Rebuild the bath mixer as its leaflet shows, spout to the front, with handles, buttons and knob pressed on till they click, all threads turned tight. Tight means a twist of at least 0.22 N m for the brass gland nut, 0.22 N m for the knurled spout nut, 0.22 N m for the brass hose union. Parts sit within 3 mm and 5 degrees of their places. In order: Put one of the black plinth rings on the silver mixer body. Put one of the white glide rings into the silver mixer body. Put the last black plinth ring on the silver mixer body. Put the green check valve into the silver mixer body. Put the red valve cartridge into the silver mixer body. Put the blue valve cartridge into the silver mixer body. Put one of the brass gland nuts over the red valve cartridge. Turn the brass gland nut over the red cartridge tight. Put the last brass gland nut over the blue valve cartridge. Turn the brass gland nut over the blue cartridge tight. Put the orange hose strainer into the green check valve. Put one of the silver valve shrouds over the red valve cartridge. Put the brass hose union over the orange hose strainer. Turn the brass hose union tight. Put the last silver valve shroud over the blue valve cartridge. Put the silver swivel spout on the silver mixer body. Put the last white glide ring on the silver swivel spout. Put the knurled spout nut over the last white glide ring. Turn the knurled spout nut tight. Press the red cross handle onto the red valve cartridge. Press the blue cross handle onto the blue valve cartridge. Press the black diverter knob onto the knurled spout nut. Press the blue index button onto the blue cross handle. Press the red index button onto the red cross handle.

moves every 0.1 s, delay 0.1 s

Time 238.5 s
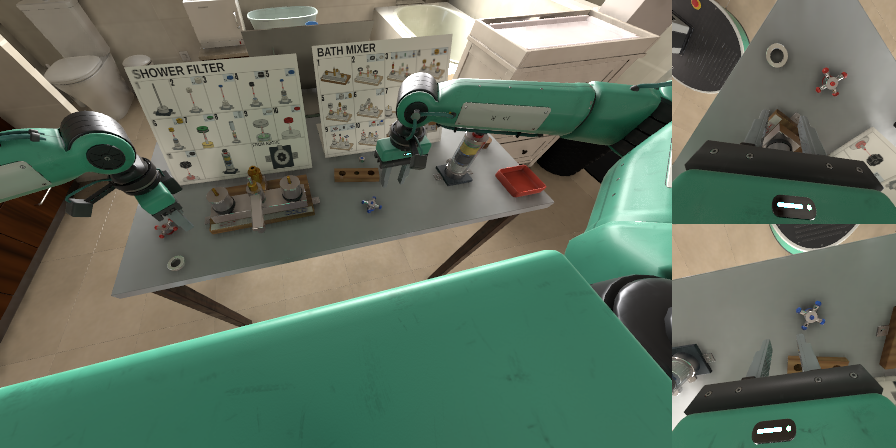C558 R537612352500600500403500476037e626552326 L411612321500600500431499572044e345544256

L500500499
hold
hold
hold
R510493504500503500521 L497502494500491500514
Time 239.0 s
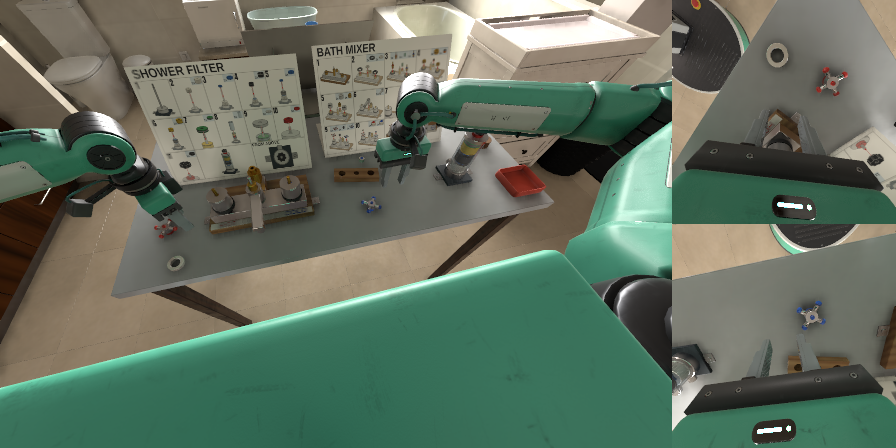C558 R537612352500600500403500476037e626552326 L411612321500600500431499572044e345544256

R519488511500507500500 L494506487500481500500
R524487519500513500500 L490510479500471500500
R525490527500516500500 L487512475500463499500
R527493537500518500500 L485514473500458499500e491508470
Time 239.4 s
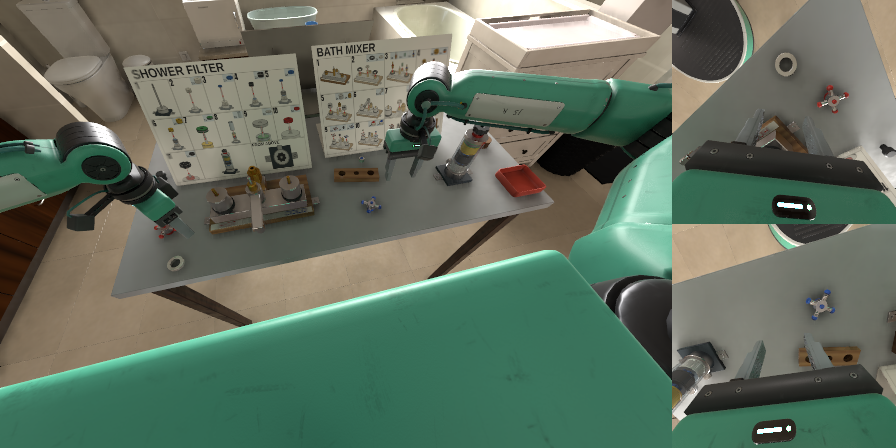C558 R543609357500600500401500486058e630551322 L408615316499600500415499553058e343546252

R528496543500519500500 L486515473500458499500e492507470
R530496546500520499500 L488516476500460499500e495508475
R530496547501519499500 L489517479500466500500
R531497548501519499500 L493517486500479500500
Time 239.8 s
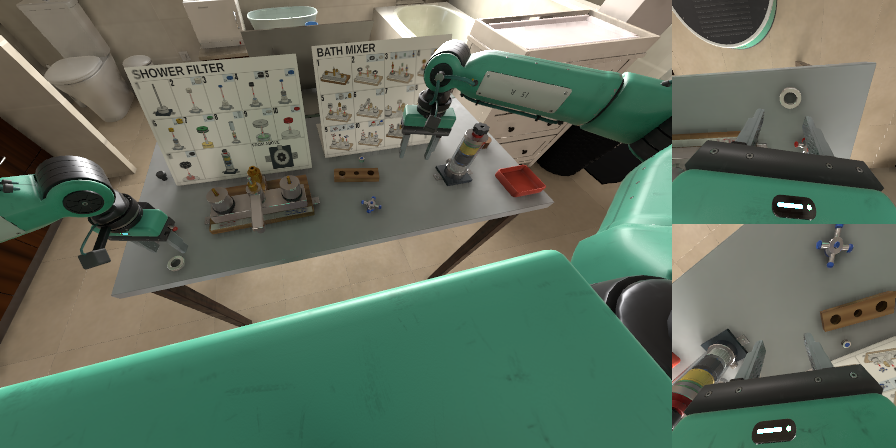C558 R556607377500600499401500517058e631551321 L402623305500600500401500489058e339550237

R531496548501519500500 L497514494500492500500
R530497547501519500500e490497509 L500509498
R531498544501519499500e487496512 L500503499
R533500537501519499500 L500500499
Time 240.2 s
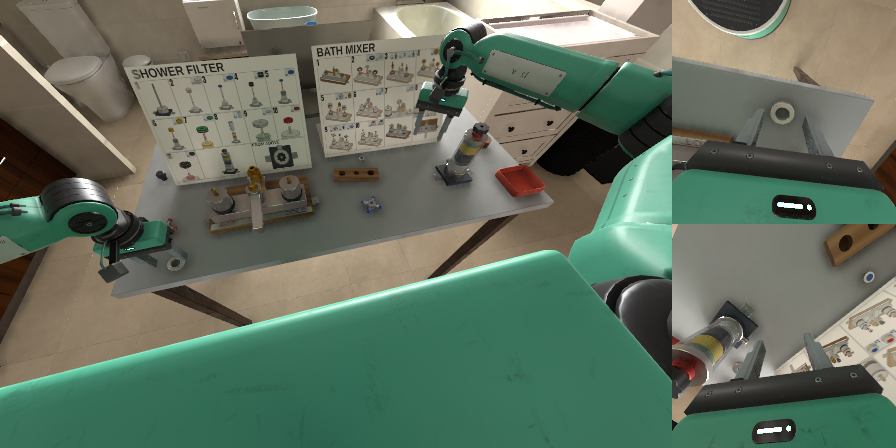C558 R567605395499600499409500541058e628551324 L401627302500600500403500476058e339552235

R536504528501519500500
R541511517501519500500
R544515508501519499500
R547519499501519499500
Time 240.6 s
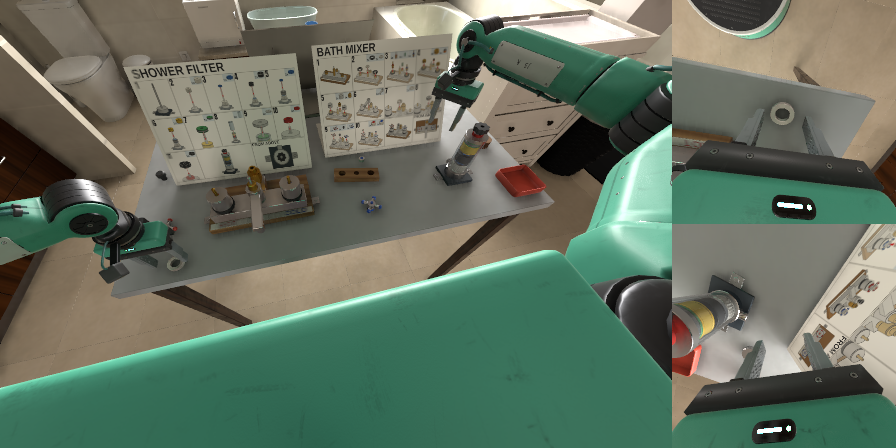C558 R583608408499600499424500564058e627551325 L401628302500600500403500476058e339552235

R548522493501519499500
R547523490500519500500
R542524490500517500500
R527522493501510500500
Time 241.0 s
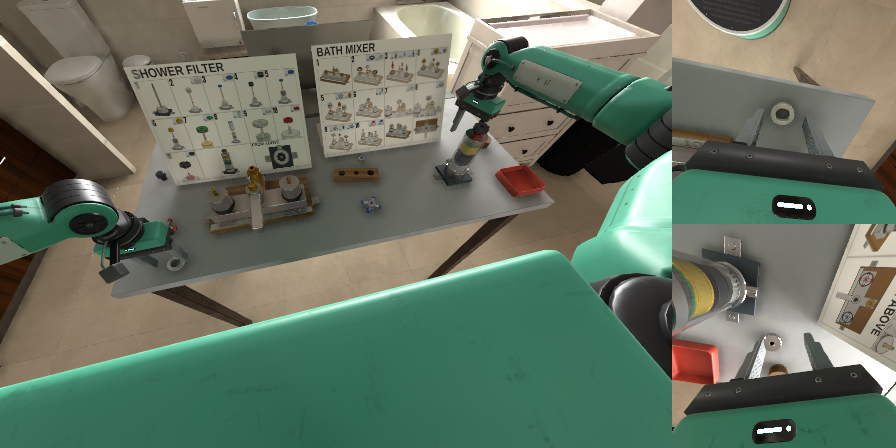C558 R603617406500600500445500583058e633555318 L401628302500600500403500477058e339552235

R511518496
R501510498
R499504499
hold
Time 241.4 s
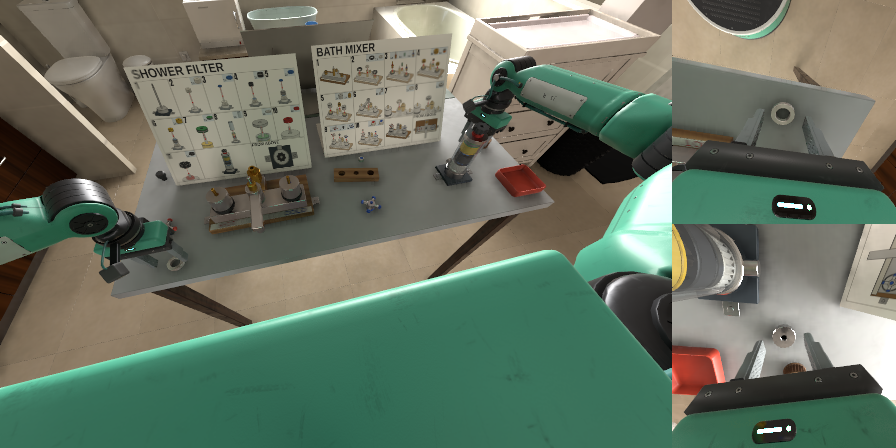C558 R610625405500600500452500588058e636558315 L401628302500600500403500477058e338552235

hold
hold
L500506500
L500511500
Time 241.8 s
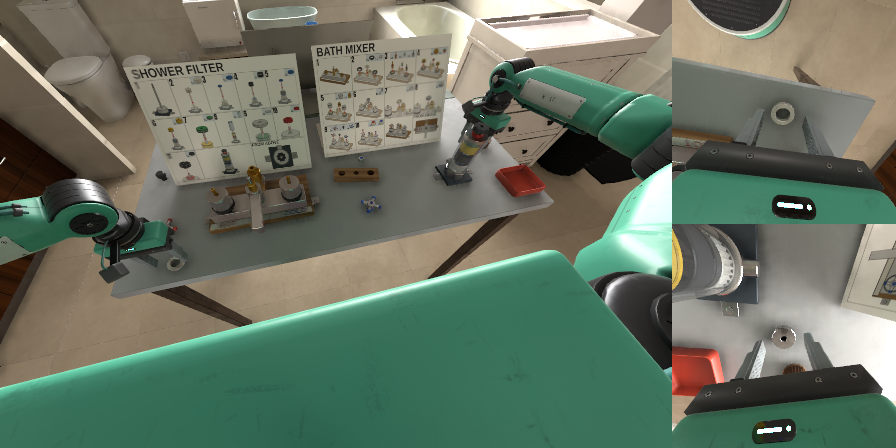C558 R610626405500600500452500588058e636558315 L401628302500600500403500477058e339552235

L501512500
L501510500
hold
L500502499
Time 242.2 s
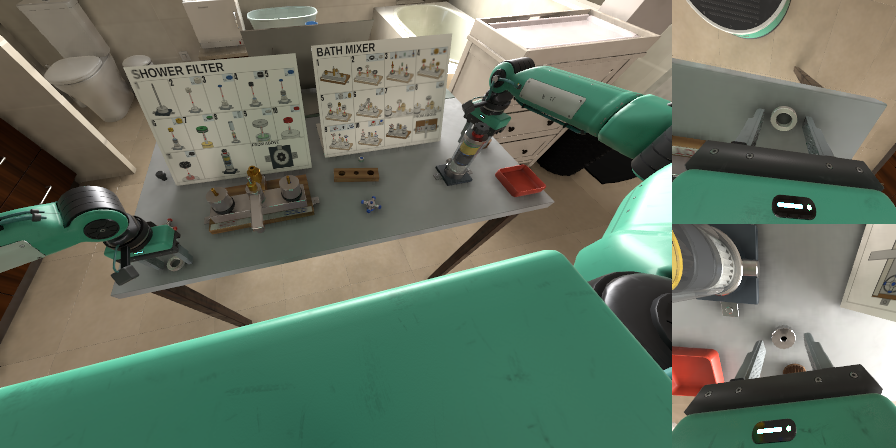C558 R610626405500600500452500588058e636558315 L401633303500600500403500477058e339553237

L500500499
L500500499499500499460
L500500499499500499460
L500500499500500500460
L500500499501500500490
